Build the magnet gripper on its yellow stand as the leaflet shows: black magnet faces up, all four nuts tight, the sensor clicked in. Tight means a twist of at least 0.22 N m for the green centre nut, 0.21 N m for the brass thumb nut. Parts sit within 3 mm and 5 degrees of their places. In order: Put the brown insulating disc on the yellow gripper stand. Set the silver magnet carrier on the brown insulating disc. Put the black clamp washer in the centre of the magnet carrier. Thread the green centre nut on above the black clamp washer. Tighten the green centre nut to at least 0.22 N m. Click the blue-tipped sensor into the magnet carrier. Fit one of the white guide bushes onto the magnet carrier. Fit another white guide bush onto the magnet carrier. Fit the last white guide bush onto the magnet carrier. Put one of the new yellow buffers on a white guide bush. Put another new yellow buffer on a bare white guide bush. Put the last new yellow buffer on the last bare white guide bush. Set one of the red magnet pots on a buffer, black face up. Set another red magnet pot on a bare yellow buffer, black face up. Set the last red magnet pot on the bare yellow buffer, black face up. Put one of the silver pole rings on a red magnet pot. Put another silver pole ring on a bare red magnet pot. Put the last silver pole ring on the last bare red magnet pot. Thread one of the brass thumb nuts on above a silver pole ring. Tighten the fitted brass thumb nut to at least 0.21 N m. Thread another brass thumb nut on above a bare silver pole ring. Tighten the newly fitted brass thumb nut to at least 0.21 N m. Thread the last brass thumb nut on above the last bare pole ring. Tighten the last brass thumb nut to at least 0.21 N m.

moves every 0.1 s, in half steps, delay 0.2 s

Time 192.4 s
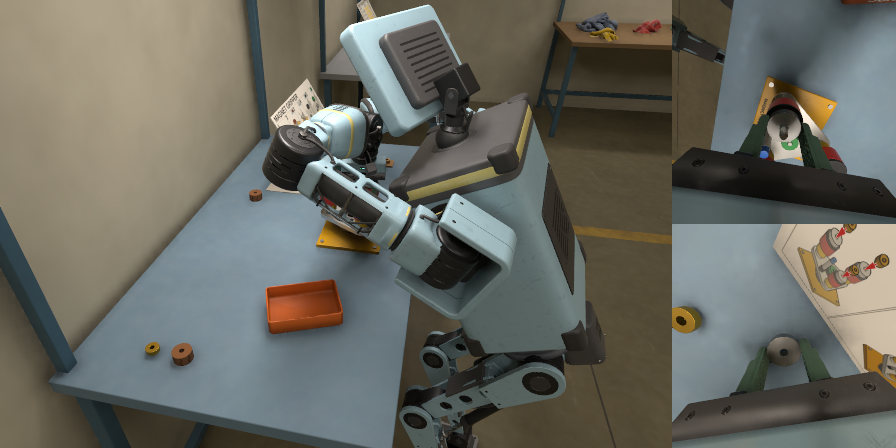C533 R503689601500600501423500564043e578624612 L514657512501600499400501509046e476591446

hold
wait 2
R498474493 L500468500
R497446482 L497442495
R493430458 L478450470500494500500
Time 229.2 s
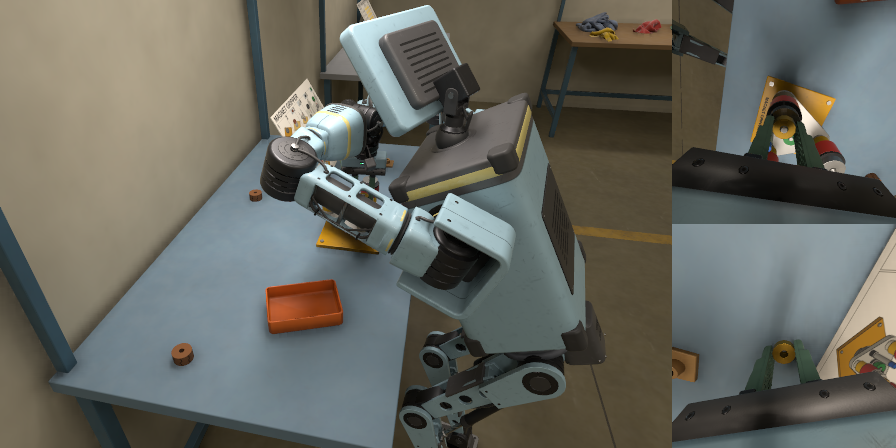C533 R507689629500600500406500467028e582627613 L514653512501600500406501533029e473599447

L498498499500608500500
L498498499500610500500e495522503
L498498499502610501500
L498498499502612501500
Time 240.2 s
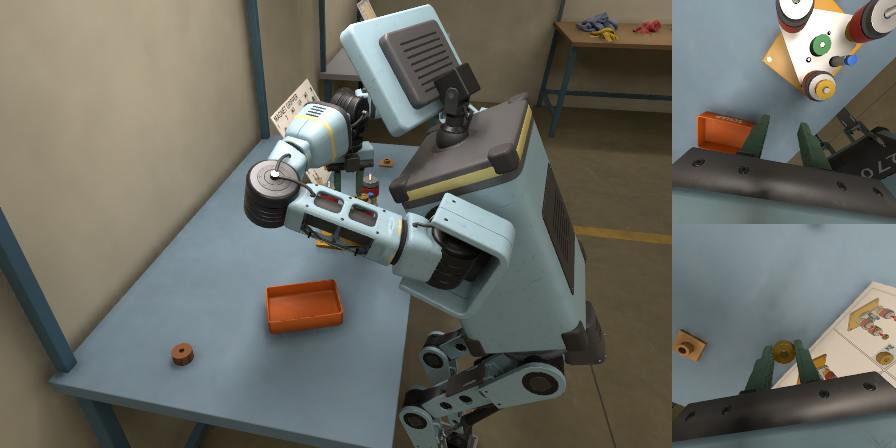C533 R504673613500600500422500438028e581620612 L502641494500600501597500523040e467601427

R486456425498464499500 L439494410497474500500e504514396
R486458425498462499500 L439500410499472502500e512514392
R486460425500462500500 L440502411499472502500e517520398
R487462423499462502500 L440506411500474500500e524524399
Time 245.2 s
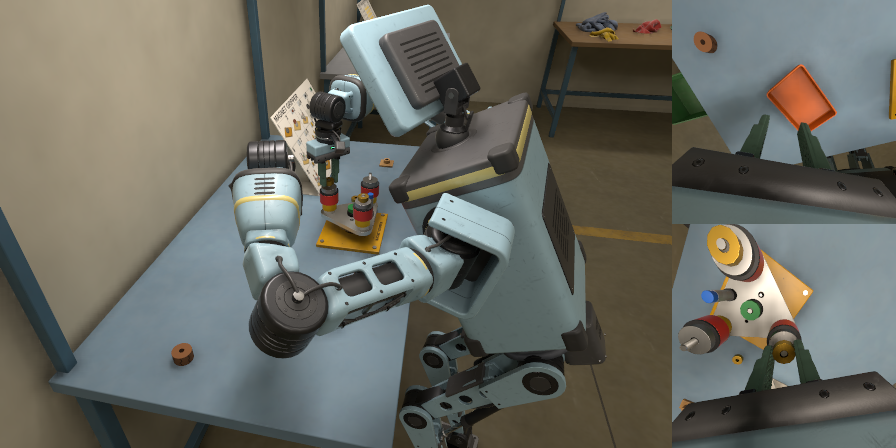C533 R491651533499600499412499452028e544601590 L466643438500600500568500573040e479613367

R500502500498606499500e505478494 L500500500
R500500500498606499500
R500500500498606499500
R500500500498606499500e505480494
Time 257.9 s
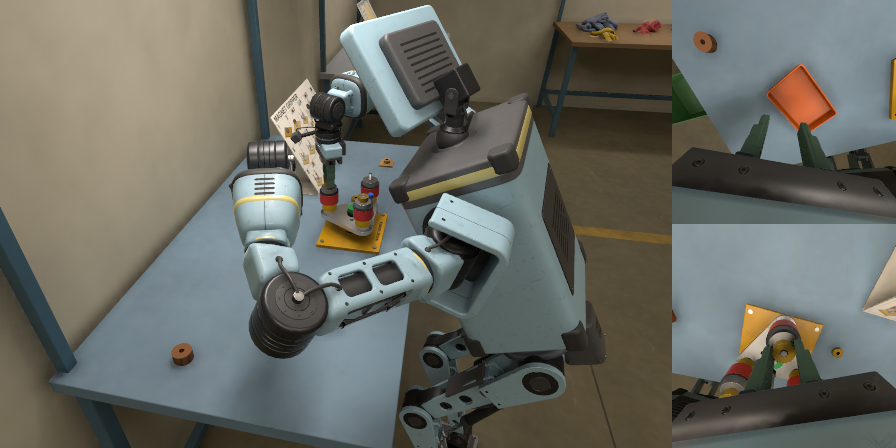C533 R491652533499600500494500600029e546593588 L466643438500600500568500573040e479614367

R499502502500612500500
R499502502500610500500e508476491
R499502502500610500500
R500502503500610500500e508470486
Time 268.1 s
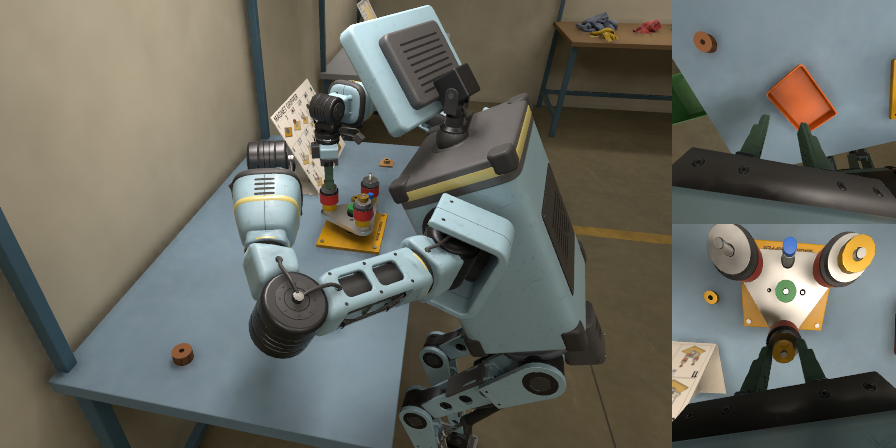C533 R491652534500600499522499403030e541611591 L466643438500600500568500573040e479614367

hold
hold
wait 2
R498500499500544500500e501490498
R500500500500588500500
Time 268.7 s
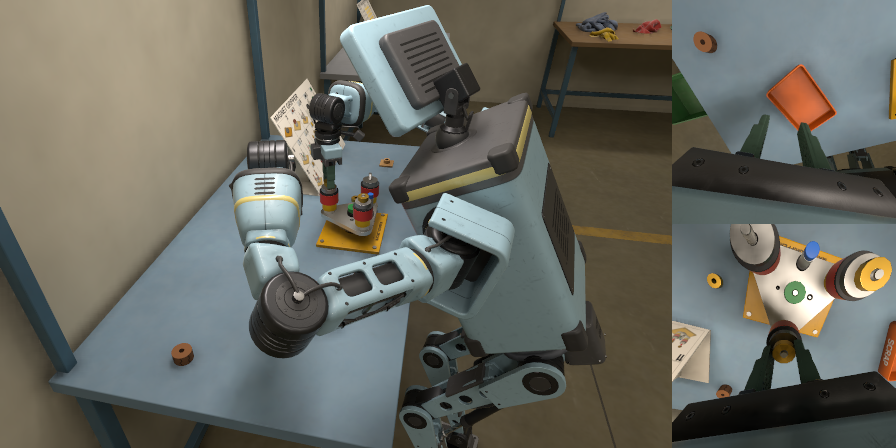C533 R491652534500600499527499404029e541611591 L466643438500600500568500573040e479614367

R500500500500604500500e506480499
R500500500500606500500
R500500500500606500500 L500500500
R500500500500606500500e503484497
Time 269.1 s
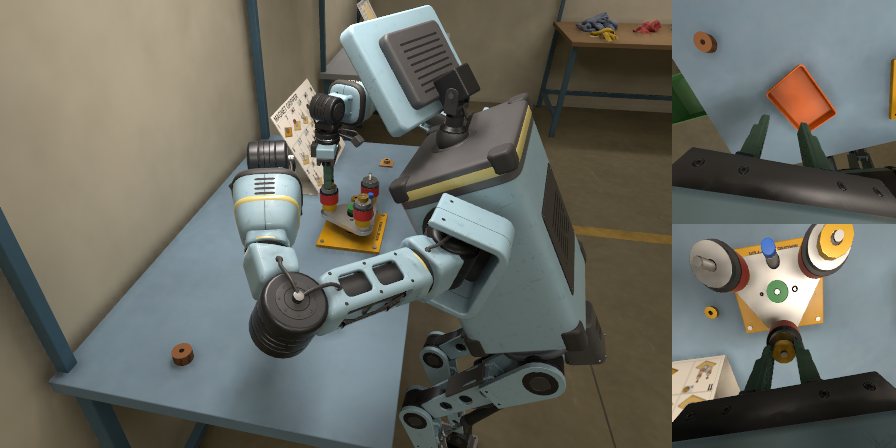C533 R491652534499600499467499406029e542607591 L466643438500600500568500573040e479614367

R500500500500606500500
R500500500500606500500
R500500500500606500500e504484498
R500500500500606500500
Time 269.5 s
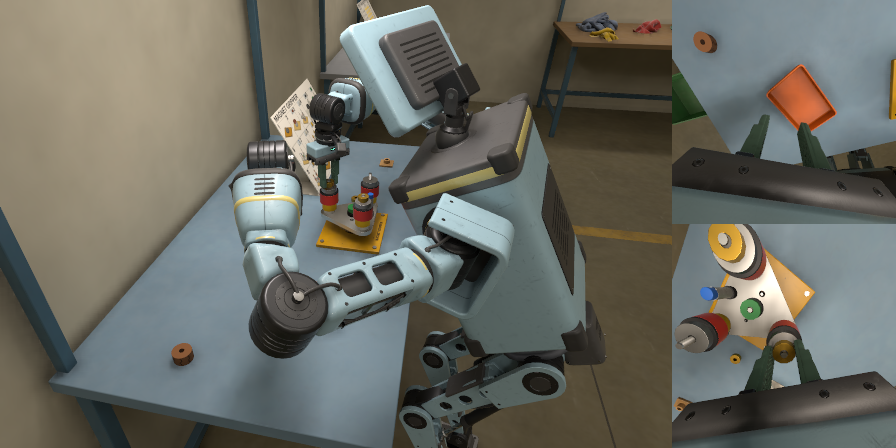C533 R491652533499600499409499458029e543605590 L466643438500600500568500573040e479614367

R500500500498606499500e505480497
R500500500498606499500
R500500500500604500500
R500500500500606500500e504480495
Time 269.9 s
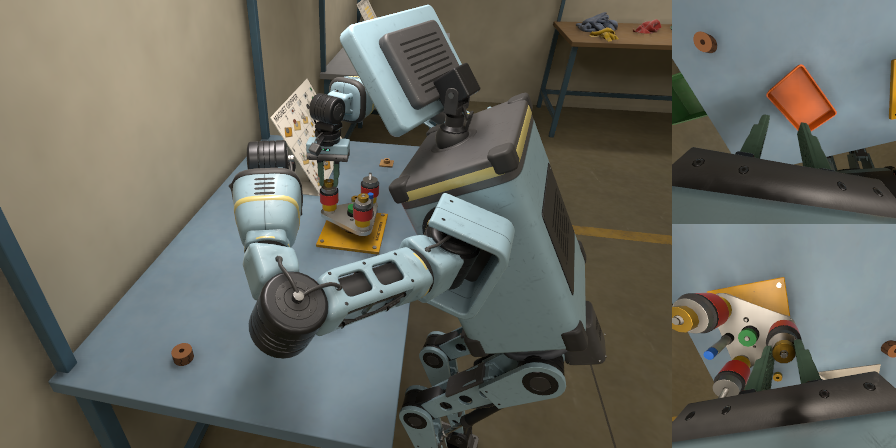C533 R491652533499600499403499526029e544601590 L466643438500600500568500573040e479614367

R500500500498606499500
R500500500498606499500e505478494
R500500500498606499500
R500500500498606499500e507480495
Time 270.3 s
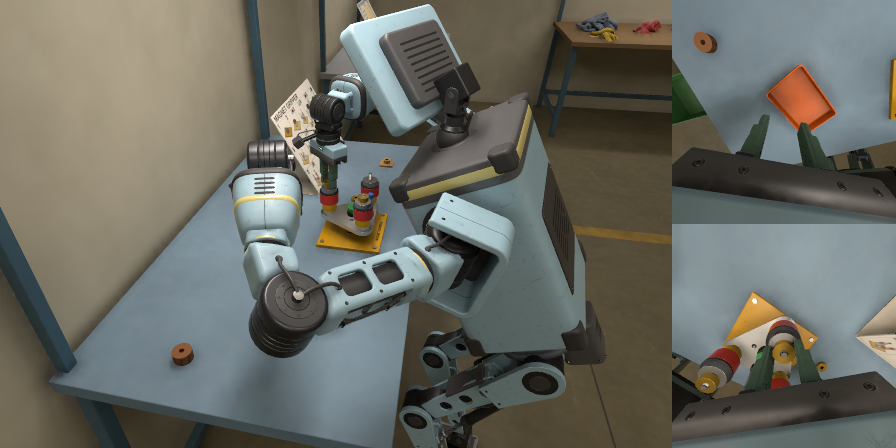C533 R491653533499600500451500587029e545597589 L466643438500600500568500573040e479613367

R500500500498606499500
R500500500498606499500e506478492
R500500500498606499500
R500500500500606500500e506478492
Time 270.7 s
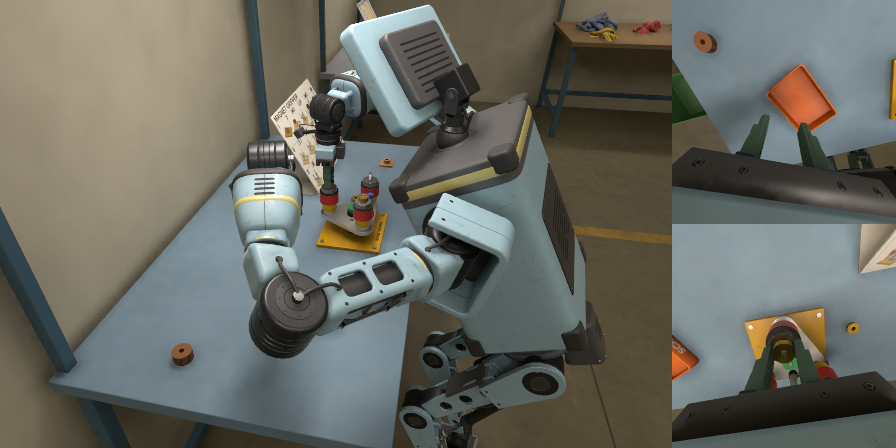C533 R491653533499600500537501593029e546591587 L466643438500600500568500573040e479614367

R502500501500606500500
R500500503500602500500e509472489
R500500503500584500500
R499500502500560500500
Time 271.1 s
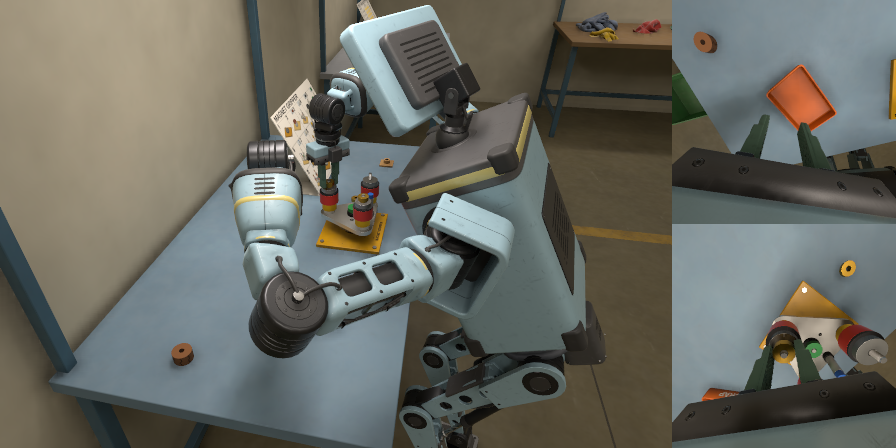C533 R491653533499600500588501547029e547588586 L466643438500600500568500573040e479614367

R499500502500532500500
hold
hold
R500500503500518500500
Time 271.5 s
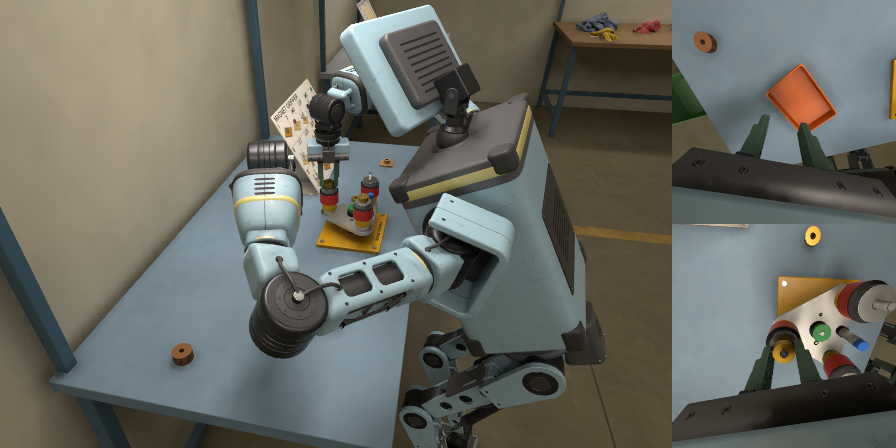C533 R491653533499600499600501503029e548585584 L466643438500600500568500573040e479614367

R500500503500532500500
R500500503500524500500
hold
hold
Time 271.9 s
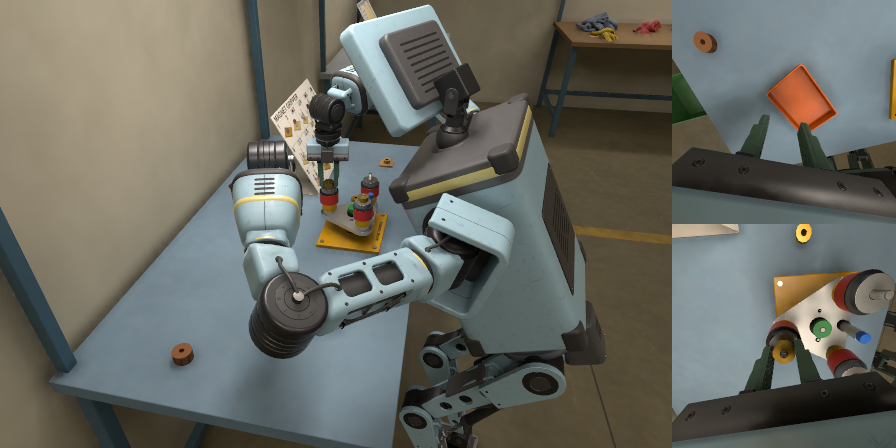C533 R491653533499600499600501491029e548584584 L466643438500600500568500573040e479614367

R499500502500502500511
hold
hold
hold
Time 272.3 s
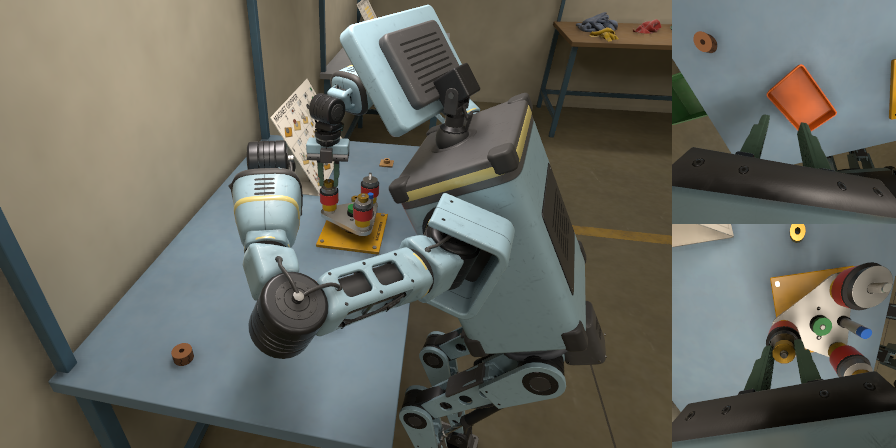C533 R491653534499600499599501487040e548584584 L466643438500600500568500573040e479614367

R501500498
hold
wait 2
R500474503
R504452508500500500510
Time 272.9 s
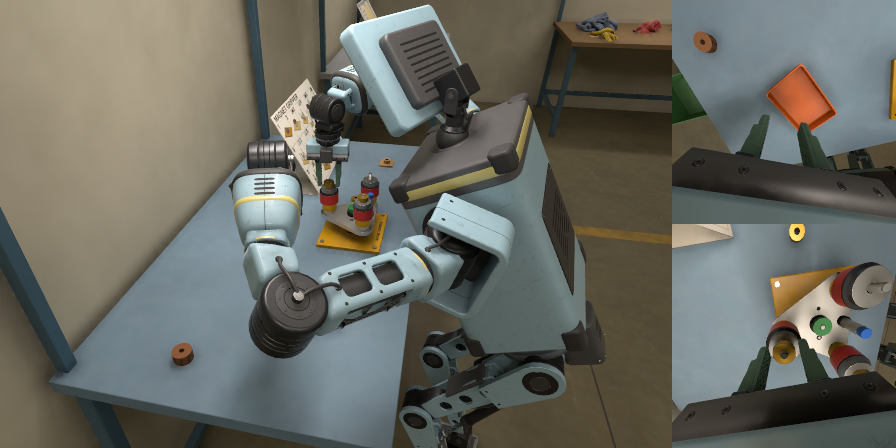C533 R491653533499600499599501487040e548584584 L466643438500600500568500573040e479614367

R520470536
R537506566501500498500e543534558
R543532581e550550568
R543544581e555542559
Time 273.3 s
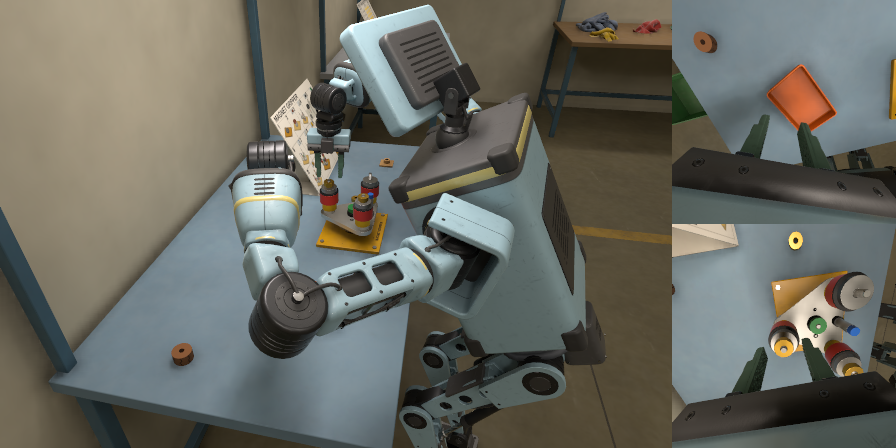C533 R494647539499600499599501487050e554585590 L466643438500600500568500573040e479614367

R541552574
R537558566500502500500
R535568562
R534572560
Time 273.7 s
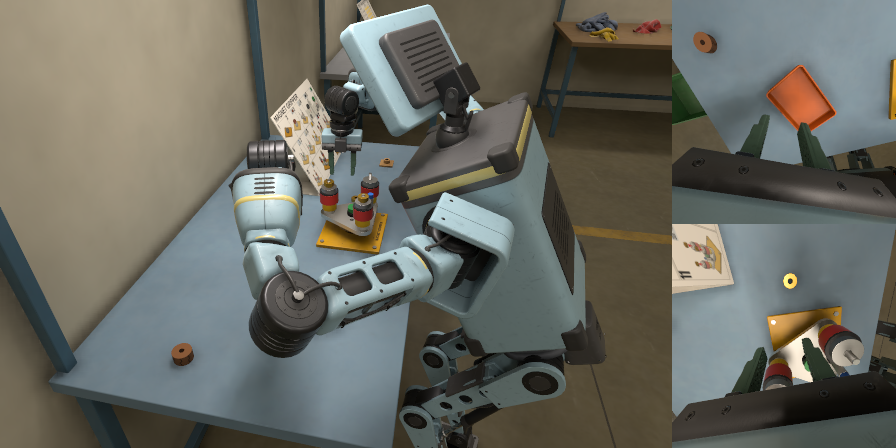C533 R503657556499600499599500487050e566594602 L466643438500600500568500573040e479613367

R532574556501500498500e538538526
R530572549e531536519
R519564533e522528515
R511548519
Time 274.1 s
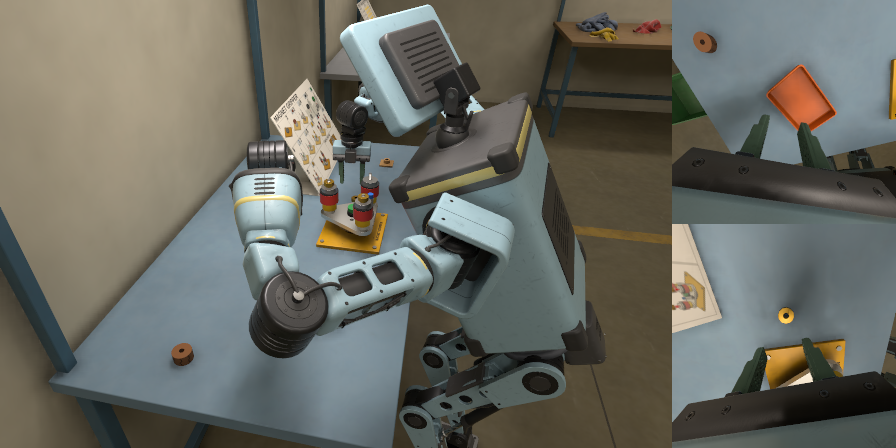C533 R509673569500600500599500486050e575603608 L466643438500600500568500573040e479614367

R504526508
hold
R500500500
hold
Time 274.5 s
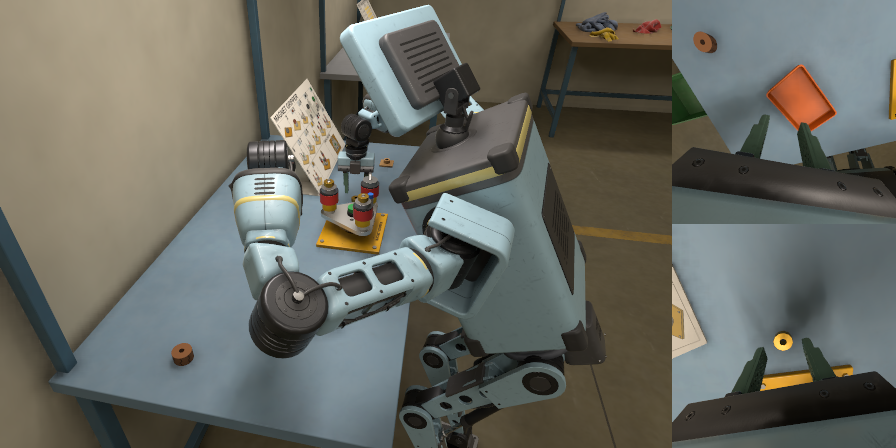C533 R512682572500600500599500486050e576606609 L466643438500600500568500573040e479614367

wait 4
R499516502500504500500
R497532500500506500500
R497538500
R500532500500504500500
